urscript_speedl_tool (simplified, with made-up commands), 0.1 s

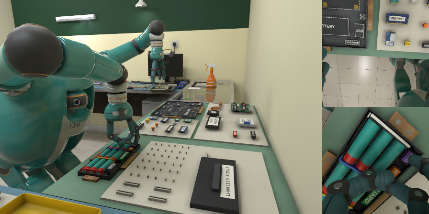R -136 296 699, 2 100 1, 91 -2 41, 0, tips 0 14 127, 12 53 148, -12 -4 130. L -18 123 1102, 0 100 0, -28 0 -96, 126, tips 0 75 145, 12 -74 147, -12 -74 147. Base. Camera 327, 0 24 97, 100 2 0

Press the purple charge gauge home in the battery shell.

right: speedl(in_tool([0.007, -0.005, -0.009, 0.03, -0.03, 0.01]), a=5)
right: rq_move(255)
right: set_thumb([0.000, 0.000, 0.000])
right: set_index([0.000, 0.000, 0.000])
right: set_middle([0.000, 0.000, 0.000])
left: speedl(in_tool([0.000, 0.000, 0.000, 0.00, 0.00, 0.00]), a=5)
left: rq_move(0)
left: set_thumb([0.000, 0.000, 0.000])
left: set_index([0.000, 0.000, 0.000])
left: set_middle([0.000, 0.000, 0.000])
set_base([0.000, 0.000, 0.00])
